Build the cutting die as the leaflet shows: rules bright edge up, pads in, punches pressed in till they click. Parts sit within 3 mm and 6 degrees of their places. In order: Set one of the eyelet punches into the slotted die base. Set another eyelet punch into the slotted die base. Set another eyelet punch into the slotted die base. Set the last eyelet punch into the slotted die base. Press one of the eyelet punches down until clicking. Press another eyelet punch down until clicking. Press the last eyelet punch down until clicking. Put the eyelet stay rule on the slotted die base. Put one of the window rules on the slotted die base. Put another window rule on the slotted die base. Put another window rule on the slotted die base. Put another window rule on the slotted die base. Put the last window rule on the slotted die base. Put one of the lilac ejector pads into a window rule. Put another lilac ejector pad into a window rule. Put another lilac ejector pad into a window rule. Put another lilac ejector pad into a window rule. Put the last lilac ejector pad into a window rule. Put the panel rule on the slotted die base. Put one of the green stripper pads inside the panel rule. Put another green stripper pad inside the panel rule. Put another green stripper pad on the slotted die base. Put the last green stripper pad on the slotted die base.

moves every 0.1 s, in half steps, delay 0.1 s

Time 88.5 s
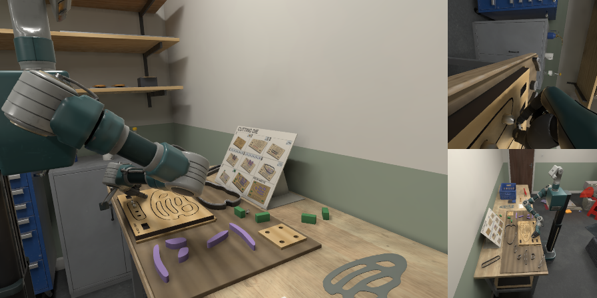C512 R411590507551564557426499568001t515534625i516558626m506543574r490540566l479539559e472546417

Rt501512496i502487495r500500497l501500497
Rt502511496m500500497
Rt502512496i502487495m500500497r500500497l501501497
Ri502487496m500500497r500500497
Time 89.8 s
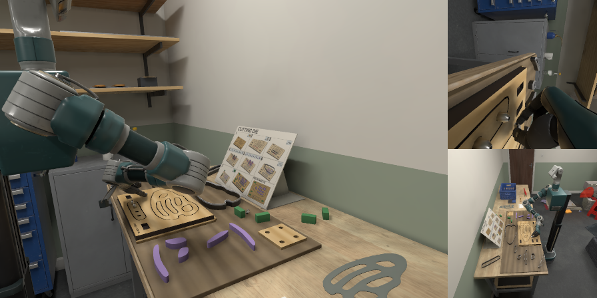C512 R411584506551565556426499568001t515535624i516557626m507545563r490541557l478541551e473543418

R509448472475502540500t501506499i501494498e546448482
R512468464470500550500t501505499i501495499m500499502r500500502l500499502e551446466
R513484461467498553500m500499503
R514494459467496556500t501506498m500499503r500499503l501499503
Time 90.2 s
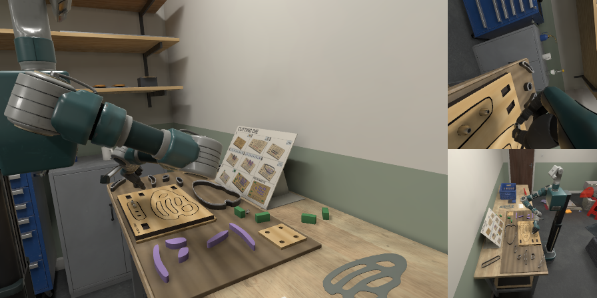C512 R413578499525588540428489569001t515534625i516557626m507544565r490542558l478541553e483532412

R513496461467494556500i501494498m500500502
R511498468472492549500t501507498e538426473
R509498472476492542500i501493497e529422487
R512500475478494537500r500501499l500500499e519454482
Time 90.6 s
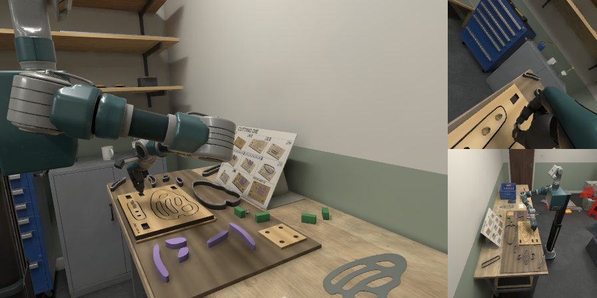C512 R414577490491597521430479568001t516535624i516557626m507544567r490541560l479540554e491519405

R509502475478494537500t500507498m500500499e507514466
R508504473477492540500e496558455
R507504469477488543500t500505499i500495499
R508504465473486547500m500500501r500499501l500500501
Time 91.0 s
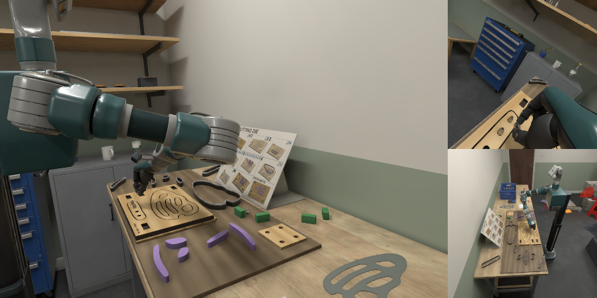C512 R416578484463593504433470568001t515535624i516557626m507544566r490542559l479540553e491527397

R508508462471484551500t501506499
R508520465473482550500
R505534470479484542500
R499546484488490525500t501506498i501493498
